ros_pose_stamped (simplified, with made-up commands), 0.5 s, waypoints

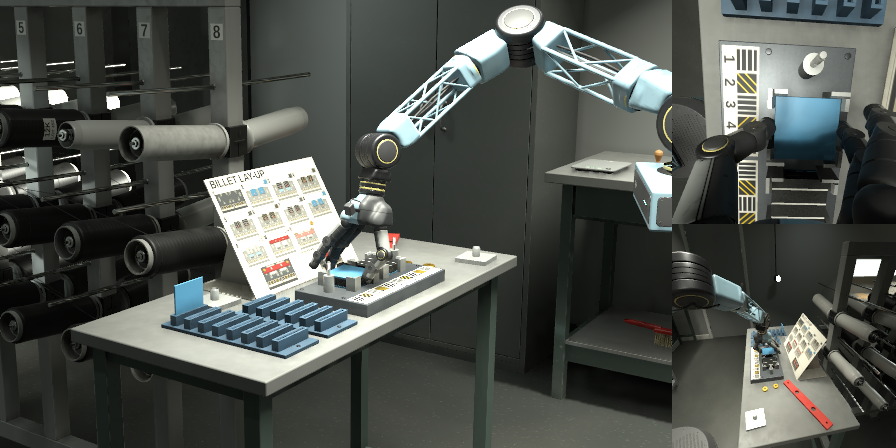R 773 20 913, 11 23 -97, 92 -39 1, 78, tips 0 -22 175, 30 107 170, 0 80 180, -30 107 170. Base. Camera 391 2115 1509, 20 -95 -22, -98 -20 0
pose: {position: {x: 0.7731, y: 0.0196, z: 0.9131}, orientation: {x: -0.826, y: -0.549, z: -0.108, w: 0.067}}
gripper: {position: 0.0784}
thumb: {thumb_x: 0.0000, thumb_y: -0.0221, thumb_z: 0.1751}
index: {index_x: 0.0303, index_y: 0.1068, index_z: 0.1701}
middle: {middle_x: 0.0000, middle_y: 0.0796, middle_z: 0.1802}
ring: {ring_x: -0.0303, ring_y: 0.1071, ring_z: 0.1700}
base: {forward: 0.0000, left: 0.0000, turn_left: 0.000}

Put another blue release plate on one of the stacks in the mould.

pose: {position: {x: 0.7735, y: 0.0194, z: 0.9115}, orientation: {x: -0.826, y: -0.549, z: -0.107, w: 0.067}}
gripper: {position: 0.0878}
thumb: {thumb_x: 0.0000, thumb_y: -0.0371, thumb_z: 0.1741}
index: {index_x: 0.0303, index_y: 0.1079, index_z: 0.1695}
middle: {middle_x: 0.0000, middle_y: 0.0749, middle_z: 0.1832}
ring: {ring_x: -0.0303, ring_y: 0.1079, ring_z: 0.1695}
